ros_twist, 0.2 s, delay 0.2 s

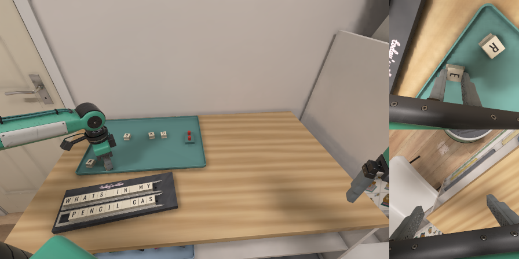R 454 -211 231, 0 0 -100, 0 100 0, 110. L 433 532 25, 0 1 -100, 57 82 0, 25. Base. Head 25 38. Camera 132 38 556, 72 33 -61, 42 -91 0

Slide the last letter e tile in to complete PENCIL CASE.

right_twist: {linear: {x: 0.000, y: 0.000, z: 0.000}, angular: {x: 0.00, y: 0.00, z: 0.00}}
right_gripper: {position: 0.110}
left_twist: {linear: {x: -0.001, y: -0.017, z: 0.100}, angular: {x: 0.00, y: 0.01, z: -0.02}}
left_gripper: {position: 0.000}
cmd_vel: {linear: {x: 0.000, y: 0.000}, angular: {z: 0.00}}
head: {pan: 0.00, tilt: 0.00}
